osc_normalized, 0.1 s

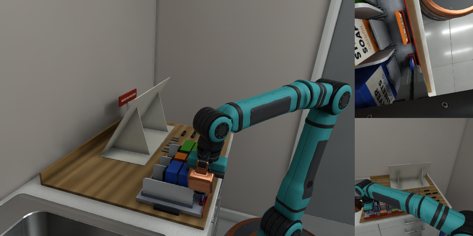R 455 236 62, 0 0 -100, -96 29 0, 3. Base. Camera 560 901 554, -1 -93 -36, -100 -1 6

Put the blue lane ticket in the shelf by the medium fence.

[0.000, 0.000, 0.000, 0.000, 0.000, 0.000, 0.73, 0.000, 0.000, 0.000]
